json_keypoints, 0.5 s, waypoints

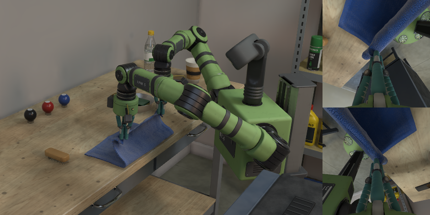R 308 -247 107, 0 1 -100, 65 -76 -1, 4. L 481 -64 107, 4 -4 -100, -92 -40 -2, 5. Camera 738 1474 894, -22 -89 -40, -97 23 4
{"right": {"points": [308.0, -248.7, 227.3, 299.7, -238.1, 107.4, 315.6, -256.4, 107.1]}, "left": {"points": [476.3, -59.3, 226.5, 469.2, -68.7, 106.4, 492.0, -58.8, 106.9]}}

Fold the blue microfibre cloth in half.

{"right": {"points": [362.9, -305.8, 166.7, 355.8, -298.2, 46.7, 369.2, -313.4, 46.6]}, "left": {"points": [528.0, -110.8, 166.0, 527.9, -123.0, 46.2, 546.3, -115.0, 47.0]}}
